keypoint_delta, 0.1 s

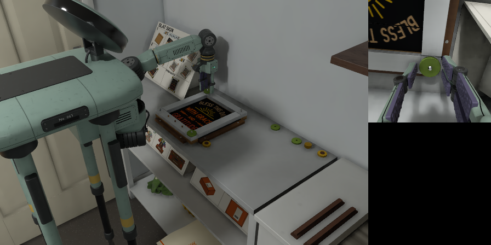R 76 790 1497, 0 100 0, -65 0 76, 44. Base. Camera 848, -3 55 84, 100 5 0

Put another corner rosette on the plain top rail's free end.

R503486495500499500499499499
